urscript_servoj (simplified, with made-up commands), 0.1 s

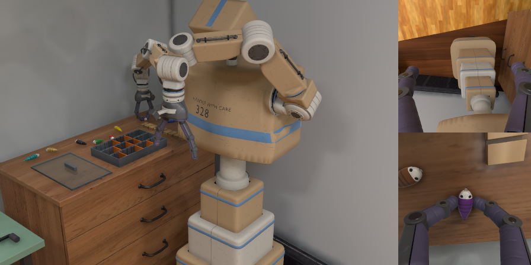R joints 76 127 -145 49 -33 45 43, -234 -720 16, -1 0 -100, 99 -17 -1, 17, tips 0 -16 146, 0 17 147. L joints 143 -5 -126 77 -63 58 -100, 401 81 294, 0 0 -100, 0 -100 0, 126, tips 0 75 146, 0 -74 147. Torso joints 462. Base. Camera 1316 941 856, -71 -60 -38, -64 77 0
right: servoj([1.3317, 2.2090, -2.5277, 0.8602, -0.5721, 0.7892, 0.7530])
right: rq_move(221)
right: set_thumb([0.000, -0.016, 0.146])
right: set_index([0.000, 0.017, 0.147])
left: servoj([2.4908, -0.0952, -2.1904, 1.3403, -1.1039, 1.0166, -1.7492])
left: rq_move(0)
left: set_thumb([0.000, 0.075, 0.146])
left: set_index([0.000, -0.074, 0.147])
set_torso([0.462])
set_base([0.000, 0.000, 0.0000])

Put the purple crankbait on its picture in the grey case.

right: rq_move(251)
right: set_thumb([0.000, -0.012, 0.145])
right: set_index([0.000, 0.010, 0.144])
set_base([0.000, 0.000, -0.0002])
